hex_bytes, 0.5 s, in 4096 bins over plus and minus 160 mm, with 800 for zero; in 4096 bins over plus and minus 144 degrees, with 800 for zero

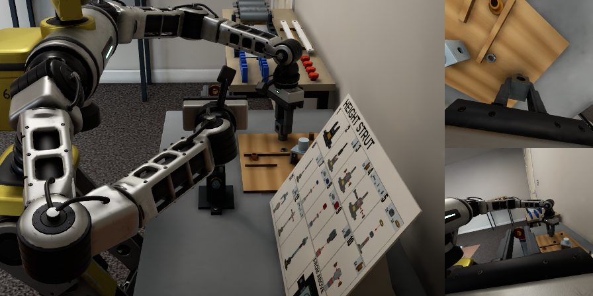R -15 377 952, -2 0 100, 100 0 2, 23. L 164 623 1318, 0 100 0, -41 0 91, 31. Base. Camera 669, 0 46 89, 100 0 0

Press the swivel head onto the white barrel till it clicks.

800800800800800800FF58058036C0800800800FF0800800800
